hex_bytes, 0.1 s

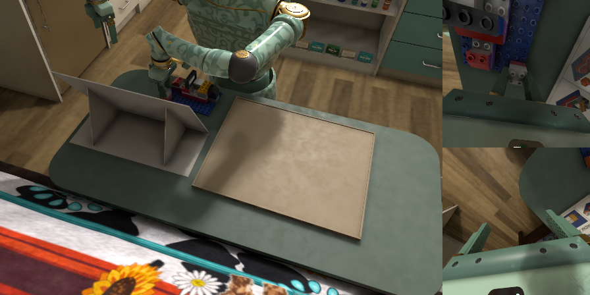R -392 775 1168, 0 100 0, 64 0 -77, 110. L -182 915 1022, -1 100 0, -39 -1 -92, 30. Base. Camera 957, 2 77 64, 100 -2 0

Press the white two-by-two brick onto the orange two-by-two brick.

8008008008008008000008008017ED800800800CEF800800800
